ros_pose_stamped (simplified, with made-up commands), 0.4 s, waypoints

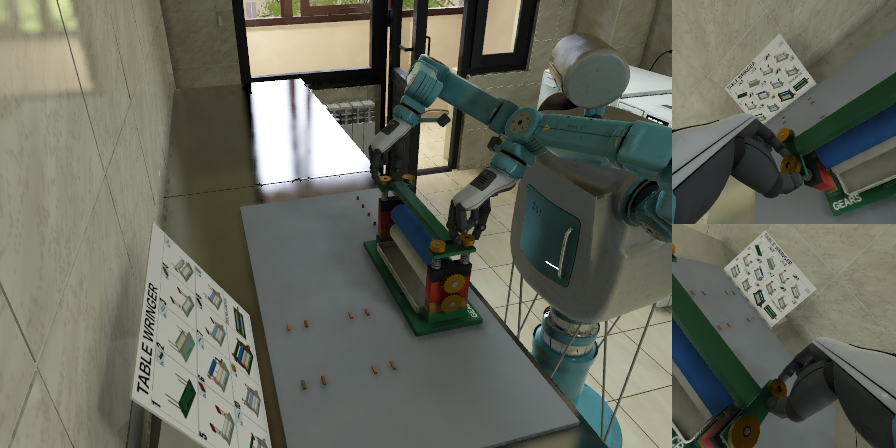R 510 -152 215, 0 -1 -100, 98 21 0, 15, tips 15 27 124, 16 68 125, 7 45 63. L 451 148 215, -1 0 -100, -98 -20 1, 15, tips 16 -27 124, 16 -67 125, 6 -45 63. Base. Camera 889 865 713, -21 -84 -50, -97 25 -2
right_pose: {position: {x: 0.5103, y: -0.1524, z: 0.2152}, orientation: {x: 0.629, y: 0.777, z: -0.003, w: 0.003}}
right_gripper: {position: 0.0147}
right_thumb: {thumb_x: 0.0146, thumb_y: 0.0267, thumb_z: 0.1244}
right_index: {index_x: 0.0159, index_y: 0.0675, index_z: 0.1252}
right_middle: {middle_x: 0.0068, middle_y: 0.0453, middle_z: 0.0627}
left_pose: {position: {x: 0.4513, y: 0.1475, z: 0.2145}, orientation: {x: 0.776, y: -0.631, z: -0.004, w: 0.004}}
left_gripper: {position: 0.0145}
left_thumb: {thumb_x: 0.0157, thumb_y: -0.0266, thumb_z: 0.1244}
left_index: {index_x: 0.0164, index_y: -0.0673, index_z: 0.1248}
left_middle: {middle_x: 0.0062, middle_y: -0.0449, middle_z: 0.0625}
base: {forward: 0.0000, left: 0.0000, turn_left: 0.000}

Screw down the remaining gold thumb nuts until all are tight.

right_pose: {position: {x: 0.5109, y: -0.1529, z: 0.2145}, orientation: {x: 0.233, y: 0.972, z: -0.001, w: 0.000}}
right_gripper: {position: 0.0174}
right_thumb: {thumb_x: 0.0144, thumb_y: 0.0245, thumb_z: 0.1239}
right_index: {index_x: 0.0161, index_y: 0.0692, index_z: 0.1253}
right_middle: {middle_x: 0.0068, middle_y: 0.0454, middle_z: 0.0627}
left_pose: {position: {x: 0.4522, y: 0.1481, z: 0.2147}, orientation: {x: 0.972, y: -0.235, z: -0.004, w: 0.001}}
left_gripper: {position: 0.0170}
left_thumb: {thumb_x: 0.0166, thumb_y: -0.0241, thumb_z: 0.1244}
left_index: {index_x: 0.0163, index_y: -0.0692, index_z: 0.1248}
left_middle: {middle_x: 0.0062, middle_y: -0.0445, middle_z: 0.0633}
base: {forward: -0.0001, left: 0.0000, turn_left: 0.000}
